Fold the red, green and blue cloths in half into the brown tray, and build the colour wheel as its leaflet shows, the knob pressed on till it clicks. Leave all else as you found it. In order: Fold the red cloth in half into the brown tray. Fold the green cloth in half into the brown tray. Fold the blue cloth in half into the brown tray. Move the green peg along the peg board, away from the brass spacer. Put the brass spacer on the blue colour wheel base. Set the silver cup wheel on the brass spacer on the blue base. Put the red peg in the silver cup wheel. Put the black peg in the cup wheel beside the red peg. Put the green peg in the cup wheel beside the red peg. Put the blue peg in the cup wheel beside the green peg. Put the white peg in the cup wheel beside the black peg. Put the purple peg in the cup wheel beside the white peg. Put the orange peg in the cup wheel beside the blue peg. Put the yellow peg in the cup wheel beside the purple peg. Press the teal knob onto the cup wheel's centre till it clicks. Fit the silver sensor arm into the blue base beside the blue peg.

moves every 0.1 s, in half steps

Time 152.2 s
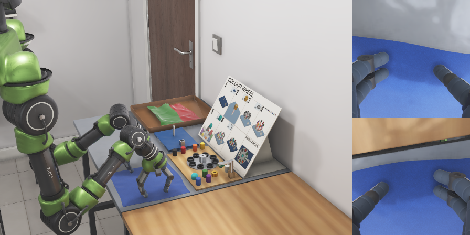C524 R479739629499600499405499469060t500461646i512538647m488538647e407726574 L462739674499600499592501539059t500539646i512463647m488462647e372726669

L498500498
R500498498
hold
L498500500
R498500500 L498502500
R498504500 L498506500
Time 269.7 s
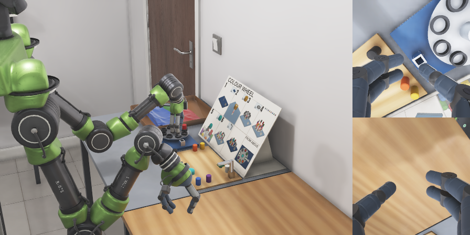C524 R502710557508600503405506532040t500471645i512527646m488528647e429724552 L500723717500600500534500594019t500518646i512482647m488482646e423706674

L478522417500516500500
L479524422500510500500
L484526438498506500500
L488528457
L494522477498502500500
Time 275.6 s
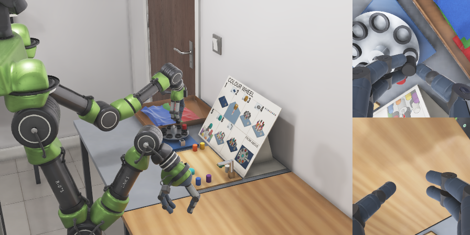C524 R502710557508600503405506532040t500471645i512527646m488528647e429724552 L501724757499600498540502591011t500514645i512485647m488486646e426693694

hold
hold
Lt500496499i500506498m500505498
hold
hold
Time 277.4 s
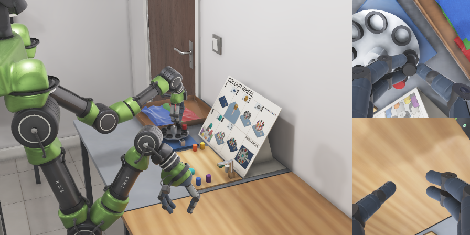C524 R502710557508600503405506532040t500471645i512527646m488528647e429724552 L501727756500600501540499592011t500514646i512486647m488487646e425695692

L498506500502500500500
L498506498
L498506498
L498506498
L498506498
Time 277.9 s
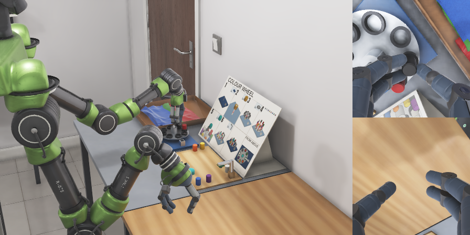C524 R502710557508600503405506532040t500471645i512527646m488528647e429724552 L501728756500600502540498592011t500514646i512486647m488487646e425696692

hold
Lt500494498i500505498m500503499
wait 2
Lt500497499i500503499m500502499
Lt500501500i500501500m500501500
Lt500502500i500499500m500499500
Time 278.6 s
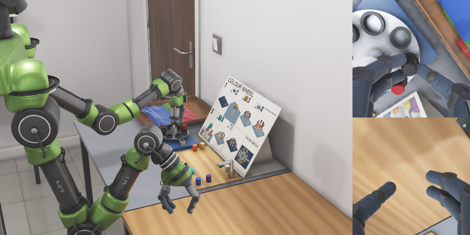C524 R502710557508600503405506532040t500471645i512527646m488528647e429724552 L501729756500600502540498592012t500515646i512485647m488486646e425696692

Lt500503500i500497500m500497500
Li500497500
Lt500502500
Lt500502500
hold
hold
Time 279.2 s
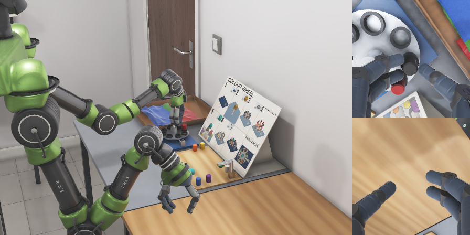C524 R502710557508600503405506532040t500471645i512527646m488528647e429724552 L501729756500600502540498592019t500519646i512482647m488483646e425696692

hold
L498492498m500499501
L498482498
L498470498m500499500
L499460496500502500500
L502458475500506500500
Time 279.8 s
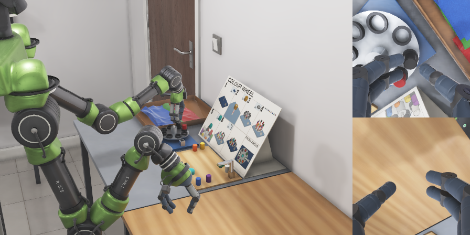C524 R502710557508600503405506532040t500471645i512527646m488528647e429724552 L501724756501600502540498592020t500519646i512482647m488482646e425695692

L503462451500508500500
L505474426500510500500
L504484412500510500500
L504492404498512500500
L506494401498512500500
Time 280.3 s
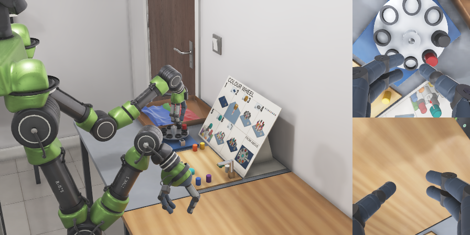C524 R502710557508600503405506532040t500471645i512527646m488528647e429724552 L502720739501600502547498588020t500519646i512482647m488482646e425700685

L506496399498510500500
L506496399498510502500
L506496399498510502500
L506498401498510500500
L506500401500510500500
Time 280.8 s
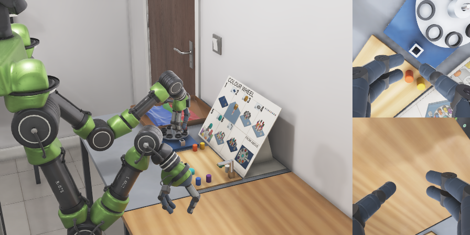C524 R502710557508600503405506532040t500471645i512527646m488528647e429724552 L504719717501600501554499584020t500519646i512482647m488482646e424704675

L506502401500510500500
L506504399498510500500
L506506401498510500500
L506512401498510500500
L506514401498508500500
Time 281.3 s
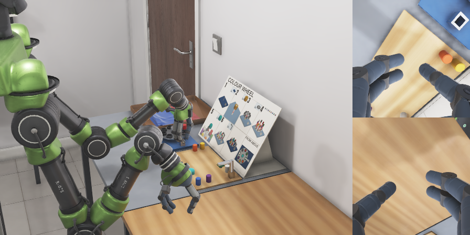C524 R502710557508600503405506532040t500471645i512527646m488528647e429724552 L506721696500600501560499580020t500519646i512482647m488482646e422708665

L504516404498508500500
L505518406500508500500
L506522409500508500500
L504526414500508500500
L501528431
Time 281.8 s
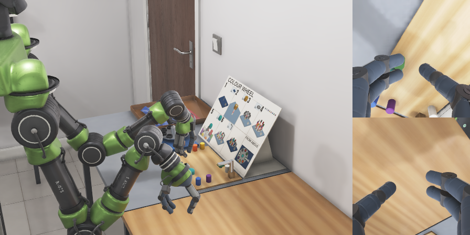C524 R502710557508600503405506532040t500471645i512527646m488528647e429724552 L508725677500600501564499577020t500519646i512482647m488482646e420710657

L501528451
L500522476
L500518490
L498510498
hold
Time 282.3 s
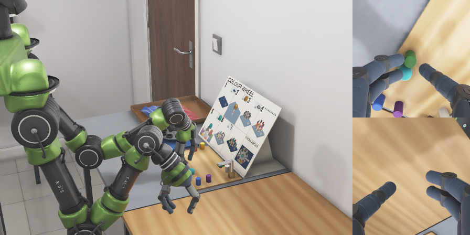C524 R502710557508600503405506532040t500471645i512527646m488528647e429724552 L508730671500600500565500576020t500519646i512482647m488482646e419712654

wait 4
L498498502
hold
hold
hold
L498500500
L498502500
L498506502
L498510502498502500500
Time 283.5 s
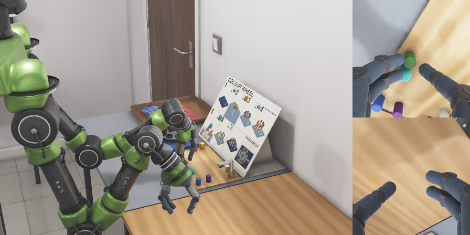C524 R502710557508600503405506532040t500471645i512527646m488528647e429724552 L508731671500600500565499576020t500519646i512482647m488482646e418712654

L498512502
L498512500
L498512500
L498512500
L498512500
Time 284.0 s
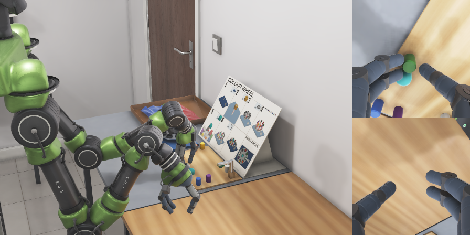C524 R502710557508600503405506532040t500471645i512527646m488528647e429724552 L508734671500600500566500575020t500519646i512482647m488482646e417712654

L498510500
L498508500
hold
hold
hold
Lt500495500i500505500m500504500
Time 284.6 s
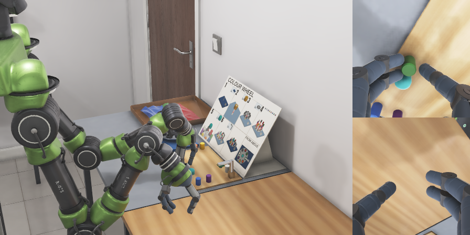C524 R502710557508600503405506532040t500471645i512527646m488528647e429724552 L508736672500600500566500575020t500519646i512482647m488482646e417713654

hold
Lt500495500i500505500m500504500
Li500506500m500505500
Lt500497499i500502499m500501500
Lt500494498i500504498m500503499
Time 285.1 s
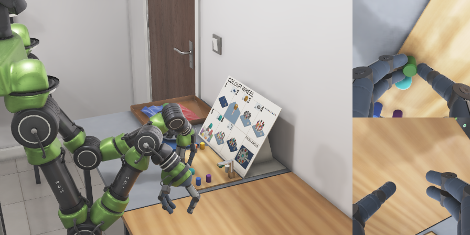C524 R502710557508600503405506532040t500471645i512527646m488528647e429724552 L508736671500600500566500575012t500516646i512487648m488486647e417713654

Lt500493497m500503498
Lt500493497i500506498m500505498
hold
Lt500494498
hold
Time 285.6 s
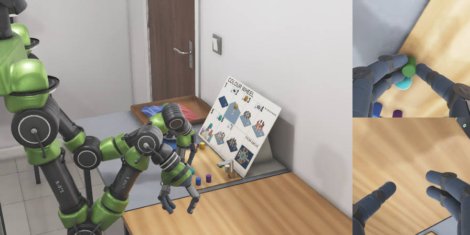C524 R502710557508600503405506532040t500471645i512527646m488528647e429724552 L508736672500600500566500575011t500514645i512487647m488485647e417713654

hold
L498494500
L498486500
L498472500
L498458500
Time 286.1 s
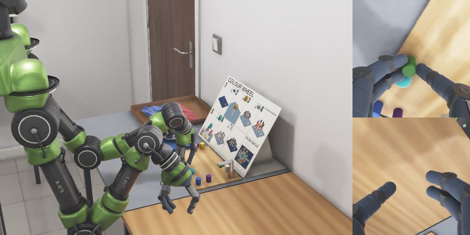C524 R502710557508600503405506532040t500471645i512527646m488528647e429724552 L508734672500600500566500576011t500514645i512487647m488485647e417712654

L499442508500498500500
L498432521
L499438539500498502500
L498452555500498502500
L497472572
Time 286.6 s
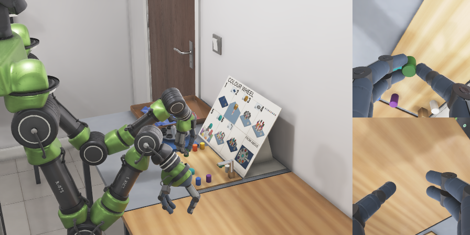C524 R502710557508600503405506532040t500471645i512527646m488528647e429724552 L508722677499600500565501576011t500514645i512487647m488485647e423709657

L497484584500496500500
L498492596
L496494600500496500500
L497496602
L496496600500496500500
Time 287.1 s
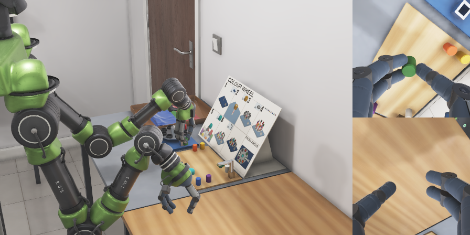C524 R502710557508600503405506532040t500471645i512527646m488528647e429724552 L508720697499600499563501578011t500514645i512487647m488485647e425706666

L498498600
L498498598
L498500596502496500500
L497500594
L497500594
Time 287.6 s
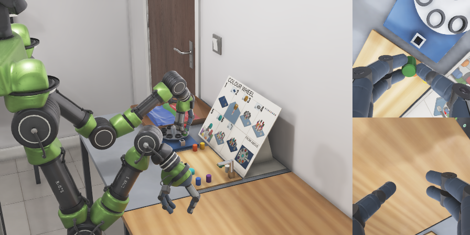C524 R502710557508600503405506532040t500471645i512527646m488528647e429724552 L508720717498600499561501579011t500514645i512487647m488485647e426702676

L497502592500498498500
L496506590500498498500
L498512586
L498518565502498500500
L497522541
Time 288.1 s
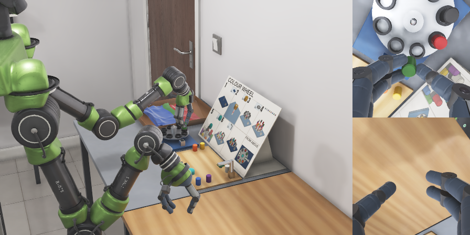C524 R502710557508600503405506532040t500471645i512527646m488528647e429724552 L507722738499600499560502580011t500514645i512487647m488485647e427698685

L497522519
L498518509
hold
hold
Lt500495499m500506498
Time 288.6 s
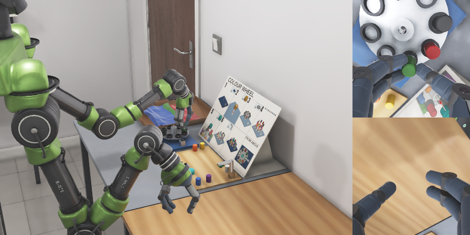C524 R502710557508600503405506532040t500471645i512527646m488528647e429724552 L507726741499600500559501580011t500514645i512487647m488485647e426698686

hold
hold
hold
hold
L499498496
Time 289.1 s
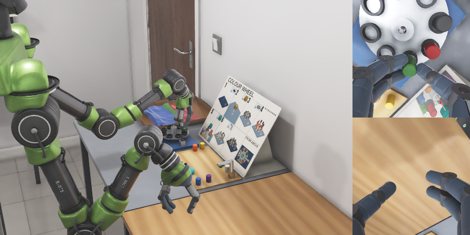C524 R502710557508600503405506532040t500471645i512527646m488528647e429724552 L507726741499600500559501580011t500514646i512487647m488486646e426698686

hold
hold
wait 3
L498500498500500498500
L498502498
L496506499501500496500
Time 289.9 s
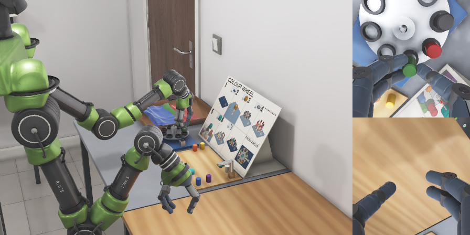C524 R502710557508600503405506532040t500471645i512527646m488528647e429724552 L507726740499600500559501580011t500514646i512487647m488486646e426698685

L498506498
L498508498
L498508498
L498510498
L498508500
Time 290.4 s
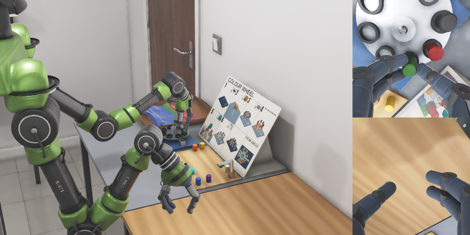C524 R502710557508600503405506532040t500471645i512527646m488528647e429724552 L507728740501600500559499580011t500514646i512487647m488486646e425700685

L498506500
L498504500
hold
hold
hold
Lt500495498i500503499m500504499
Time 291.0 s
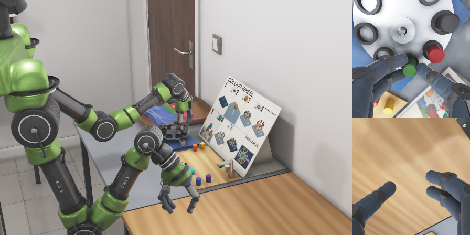C524 R502710557508600503405506532040t500471645i512527646m488528647e429724552 L507729740501600500559499580011t500514646i512487647m488486646e425700685

Lt500498500i500501500m500501500
Lt500501500i500499500m500499500
Lt500503500i500498500m500498500
Lt500504500i500497500m500497500
Li500496500m500496500
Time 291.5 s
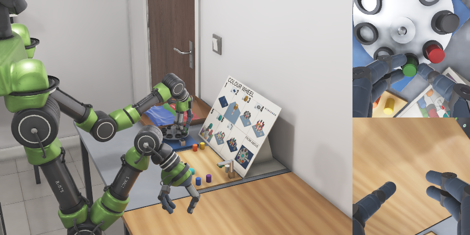C524 R502710557508600503405506532040t500471645i512527646m488528647e429724552 L507729740501600500559499580016t500517646i512485647m488484647e425700685

Lt500503500m500498500
hold
Lt500500499m500501500
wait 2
L498492498
L500484498
L499472496
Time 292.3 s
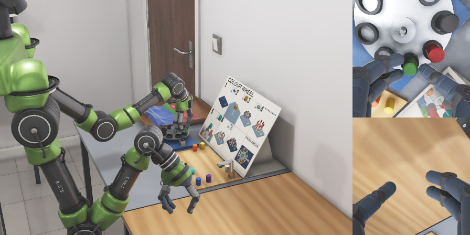C524 R502710557508600503405506532040t500471645i512527646m488528647e429724552 L507728740501600500559499580020t500519645i512482647m488482647e425700685

L501466492
L502468467500496500500
L503474440500494502500
L507484417500492502500
L509488407500494500500
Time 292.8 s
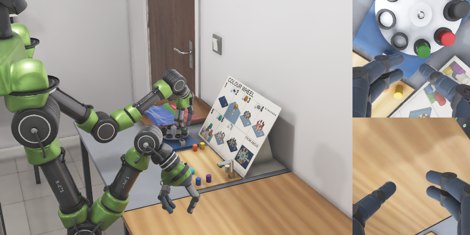C524 R502710557508600503405506532040t500471645i512527646m488528647e429724552 L508723732500600501557499582020t500519645i512482647m488483647e426700681

L510494402500494500500
L508496401498494500500
L508496401498494500500
L508496401498494500500
L508498399500494502500
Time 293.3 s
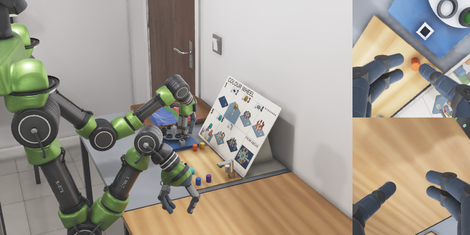C524 R502710557508600503405506532040t500471645i512527646m488528647e429724552 L511722710501600500553500585020t500519645i512482647m488483647e427703671

L508498401500494502500
L510498400500494500500
L510498400498494500500
L510500400498494500500
L508500401500494500500
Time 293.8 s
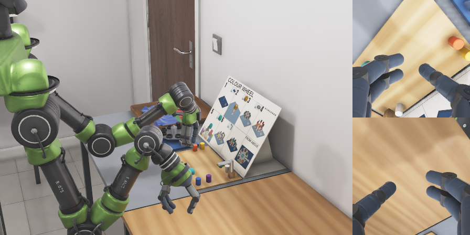C524 R502710557508600503405506532040t500471645i512527646m488528647e429724552 L513722688500600500549500587020t500519645i512482647m488483647e428704661

L508502399500494500500
L508504399500494500500
L508506401498494500500
L510506402498494500500
L509508405500494500500
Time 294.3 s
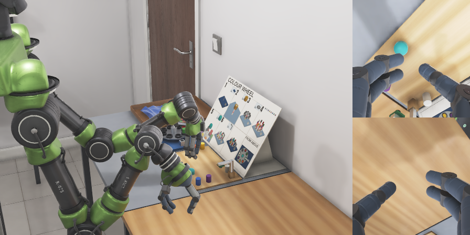C524 R502710557508600503405506532040t500471645i512527646m488528647e429724552 L516723667500600500545500589020t500519645i512482647m488483647e430704651

L509510405500494500500
L507516407
L506520413
L504524432500498500500
L501526453
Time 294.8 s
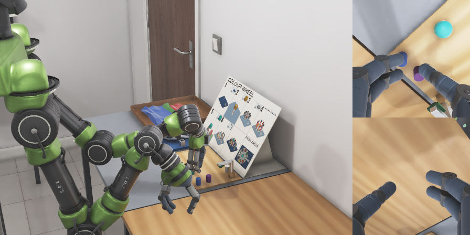C524 R502710557508600503405506532040t500471645i512527646m488528647e429724552 L518727647500600500542500591020t500519645i512482647m488483647e431702643

L502522475
L500518490
L498510498498500500500
hold
hold
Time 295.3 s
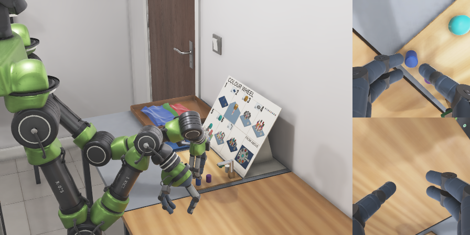C524 R502710557508600503405506532040t500471645i512527646m488528647e429724552 L519730644499600500542500591020t500519645i512482647m488483647e430702641

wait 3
L499498504
hold
hold
L496498501
hold
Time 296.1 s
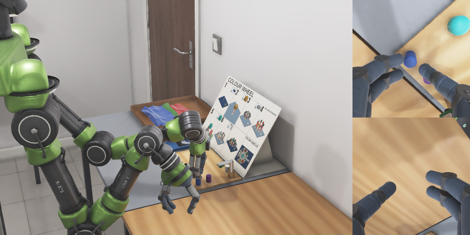C524 R502710557508600503405506532040t500471645i512527646m488528647e429724552 L519730644499600500542501591020t500519645i512482647m488483647e431702641

hold
hold
L498502502
L498504502
L498508502
L498508502502498498500
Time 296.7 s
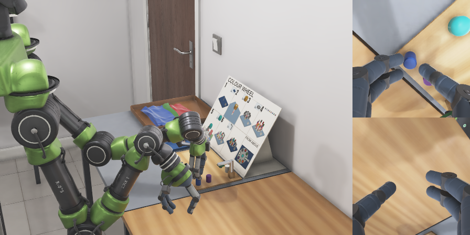C524 R502710557508600503405506532040t500471645i512527646m488528647e429724552 L519731644499600500542500591020t500519645i512482647m488483647e430702642

L498510502
L498512500
L498514500
L498514500
L496512501
